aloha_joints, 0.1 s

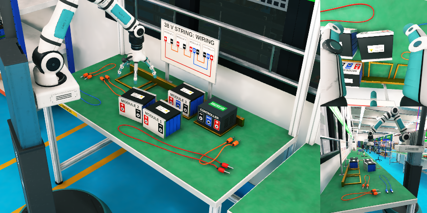R joints -8 22 116 0 42 -53, 527 62 261, 0 0 -100, 49 87 -1, 158, tips 0 -101 140, 95 -31 140, 59 81 140, -59 81 140, -95 -31 140. Torso joints 810. Base. Camera -284 -1837 1394, 37 75 -54, 90 -44 1
[-0.132, 0.392, 2.018, -0.005, 0.733, -0.923, 1.00, 0.000, -0.101, 0.140, 0.095, -0.031, 0.140, 0.059, 0.081, 0.140, -0.059, 0.081, 0.140, -0.095, -0.031, 0.140, 0.810, 0.000, 0.000, 0.000]

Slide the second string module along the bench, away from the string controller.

[-0.143, 0.493, 2.009, 0.008, 0.638, -0.664, 1.00, 0.000, -0.097, 0.141, 0.091, -0.029, 0.142, 0.056, 0.077, 0.142, -0.056, 0.077, 0.142, -0.091, -0.029, 0.142, 0.810, 0.000, 0.000, 0.000]
